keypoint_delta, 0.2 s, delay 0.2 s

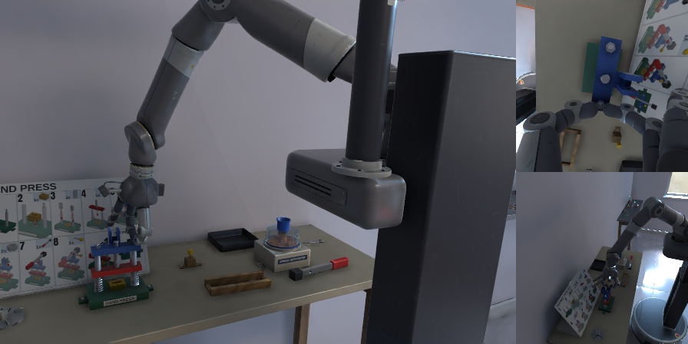R -306 408 1006, -10 99 -1, -57 -5 82, 7, tips 0 -19 158, 30 118 162, 0 12 159, -30 123 159. Base. Camera 558, 1 20 98, 100 -5 0

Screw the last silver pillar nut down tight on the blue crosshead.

R501501499482498503518502498t500505498i500500500m500494497r500493505 B500500500
